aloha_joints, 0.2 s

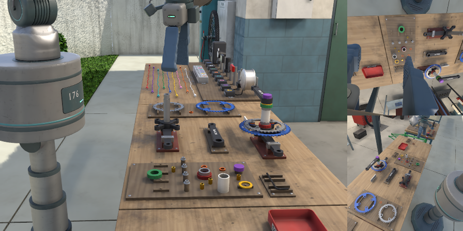R joints 25 39 81 10 63 -27, 611 -223 354, 1 17 -99, 5 98 17, 90. Torso joints 405. Base. Camera 832 -1121 513, -25 92 -32, 97 26 0
[0.429, 0.689, 1.421, 0.176, 1.093, -0.463, 1.00, 0.405, 0.000, 0.000, 0.000]

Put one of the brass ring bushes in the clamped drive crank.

[0.431, 0.679, 1.434, 0.177, 1.089, -0.466, 1.00, 0.405, 0.042, -0.005, 0.001]
